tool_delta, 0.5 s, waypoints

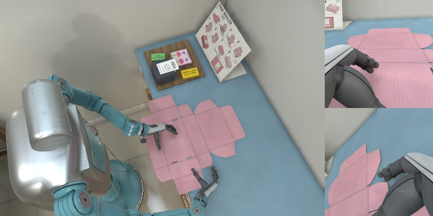R 150 1284 294, -25 16 96, 89 44 16, 96, tips 15 -12 123, 21 101 126, 4 106 125. L -26 1316 457, 46 79 -41, -73 7 -68, 96, tips 15 12 123, 21 -106 124, 4 -106 126. Base. Camera 1354, -4 90 44, 100 4 0

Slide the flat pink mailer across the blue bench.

R483511506500500500499t500501500i500504499m500499500 L485506518500500500499t500500500i500500500m500500500 B500500500
